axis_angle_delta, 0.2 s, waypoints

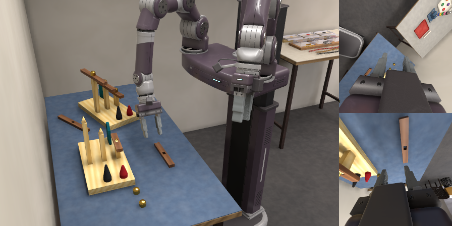R 404 -10 120, 9 41 -91, -98 22 0, 48. L 352 394 361, 27 20 -94, 90 31 32, 46. Base. Camera 1012 981 845, -50 -72 -48, -82 58 -1

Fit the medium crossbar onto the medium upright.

right position: -3.6 -0.5 -2.1; rotation: -0.98 0.17 0.13 4.0
left position: 0.0 0.0 0.0; rotation: 0.32 -0.93 -0.20 0.1
base: 0.0 0.0 0.0
